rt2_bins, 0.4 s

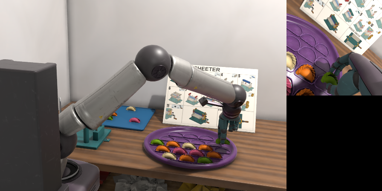R 469 -483 55, 0 0 -100, 100 1 0, 26, tips 16 25 124, 24 66 125, 6 66 125, -10 41 61, -21 40 55. Base. Camera -701 -413 547, 94 20 -28, 22 -98 3

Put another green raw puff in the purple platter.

0 128 127 126 128 128 128 226 128 128 128 128 127 128 128 128 128 128 128 128 128 128 128 128 128 128
